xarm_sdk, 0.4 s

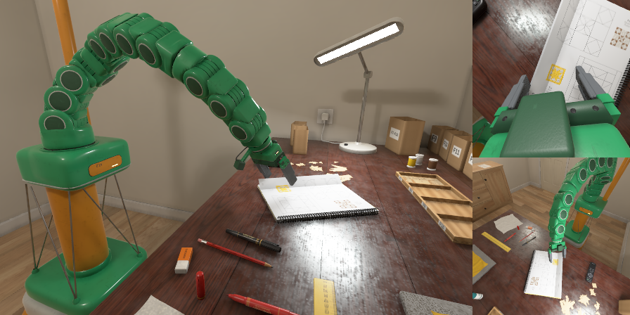R 842 89 811, 36 39 -85, 85 -51 13, 94. Camera 969 -623 1103, -34 89 -30, 94 35 -1
arm.set_servo_cartesian([841.7, 89.4, 810.8, 171.3, -31.0, 63.4])
arm.set_gripper_position(850)

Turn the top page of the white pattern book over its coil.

arm.set_servo_cartesian([837.6, 74.3, 821.6, 164.4, -33.9, 53.3])
arm.set_gripper_position(723)
